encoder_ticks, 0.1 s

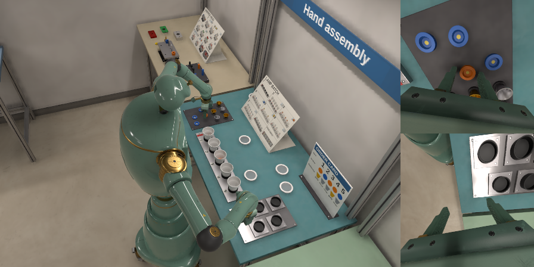R joints 81 77 -104 122 -130 84 -83, 330 -357 155, -1 0 -100, 96 30 -1, 85. L joints 66 76 -109 83 102 -52 3, 328 538 24, 0 0 -100, 32 95 0, 47. Torso joints 461. Base. Camera -2 -1026 1547, 13 67 -73, 99 -17 2
2974,2923,865,3436,571,3005,1098,85,2800,2913,803,2989,3208,1458,2086,47,461,0,0,2048

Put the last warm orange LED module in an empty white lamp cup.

2975,2923,865,3436,571,3005,1098,85,2807,2912,794,2989,3208,1463,2087,47,461,0,0,2048
